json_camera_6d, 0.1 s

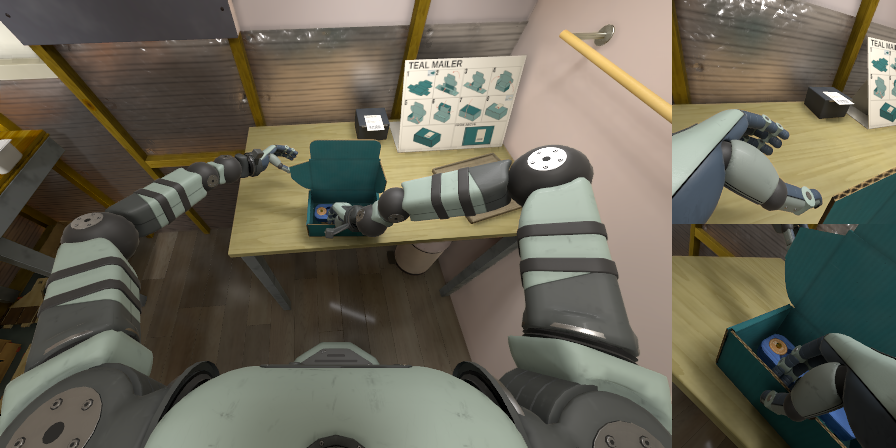R -10 5 706, -32 53 79, -22 -85 49, 13, tips 12 26 104, 18 53 105, 4 51 105, -10 49 102. L -130 -190 742, 85 21 48, 8 85 -53, 62, tips 13 -2 104, 18 -77 105, 4 -76 105, -11 -77 102. Base. Head 0 58. Camera 1520, 0 -53 -85
{"right": {"position": [-0.010, 0.005, 0.706], "rotation": [-0.923, 0.017, -0.384, -0.218, -0.847, 0.485], "gripper": 0.013, "thumb": [0.012, 0.026, 0.104], "index": [0.018, 0.053, 0.105], "middle": [0.004, 0.051, 0.105], "ring": [-0.010, 0.049, 0.102]}, "left": {"position": [-0.130, -0.190, 0.742], "rotation": [0.517, -0.489, -0.702, 0.085, 0.846, -0.527], "gripper": 0.062, "thumb": [0.013, -0.002, 0.104], "index": [0.018, -0.077, 0.105], "middle": [0.004, -0.076, 0.105], "ring": [-0.011, -0.077, 0.102]}, "base": [0.000, 0.000, 0.000], "head": [0.001, 1.011]}

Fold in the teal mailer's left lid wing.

{"right": {"position": [-0.010, 0.005, 0.705], "rotation": [-0.924, 0.017, -0.383, -0.217, -0.847, 0.485], "gripper": 0.006, "thumb": [0.012, 0.030, 0.104], "index": [0.018, 0.049, 0.105], "middle": [0.004, 0.046, 0.105], "ring": [-0.010, 0.045, 0.102]}, "left": {"position": [-0.130, -0.190, 0.742], "rotation": [0.517, -0.489, -0.702, 0.085, 0.846, -0.527], "gripper": 0.062, "thumb": [0.013, -0.002, 0.104], "index": [0.018, -0.076, 0.105], "middle": [0.004, -0.076, 0.105], "ring": [-0.011, -0.076, 0.102]}, "base": [0.000, 0.000, 0.000], "head": [0.001, 1.011]}
